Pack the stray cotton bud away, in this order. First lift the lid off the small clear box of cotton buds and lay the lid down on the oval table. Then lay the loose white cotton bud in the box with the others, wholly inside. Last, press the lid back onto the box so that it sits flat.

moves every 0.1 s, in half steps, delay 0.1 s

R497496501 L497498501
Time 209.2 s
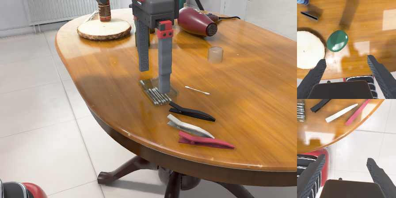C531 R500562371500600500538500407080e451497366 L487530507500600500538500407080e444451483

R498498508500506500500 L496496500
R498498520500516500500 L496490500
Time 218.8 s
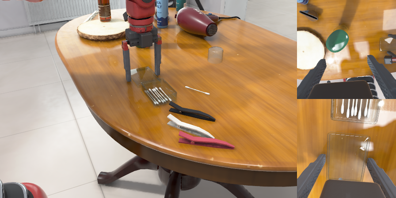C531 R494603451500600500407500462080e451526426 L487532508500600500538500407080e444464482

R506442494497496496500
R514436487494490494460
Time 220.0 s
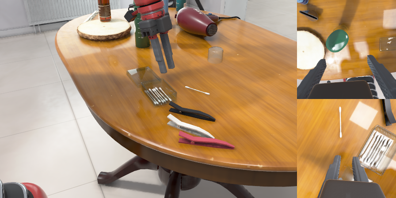C531 R512592440526595483433505426022e451524427 L487532507500600500538500407080e444464482

R549502470484466480500
R545500472483466481500
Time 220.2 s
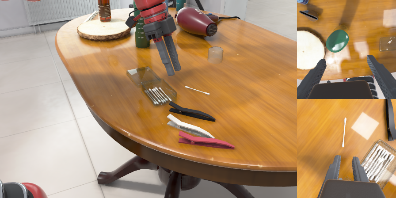C531 R517592437534592480442504418022e450526426 L487532508500600500538500407080e444464482

R541498475485472482500
R531498481487478486500
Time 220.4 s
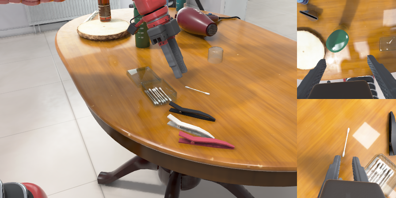C531 R522593434541589479452502412022e449527425 L487532508500600500538500407080e444464482

R518498487494486490500
hold
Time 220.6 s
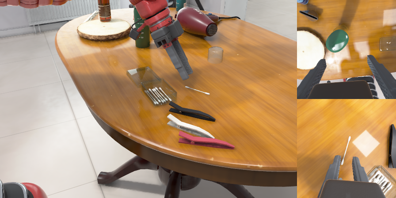C531 R525593432546586479458500409022e449529424 L487532507500600500538500407080e444464482

hold
hold
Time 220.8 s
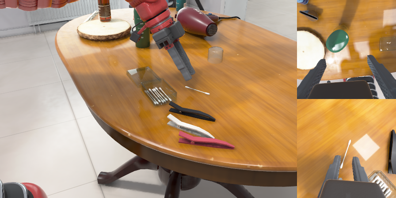C531 R526593431548585479461500408022e449530422 L487532508500600500538500407080e444464482

hold
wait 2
R499496502
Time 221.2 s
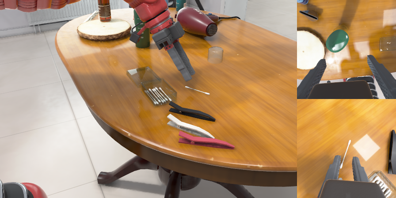C531 R526593431549585480461500408022e448530422 L487532508500600500538500407080e444464482

hold
hold
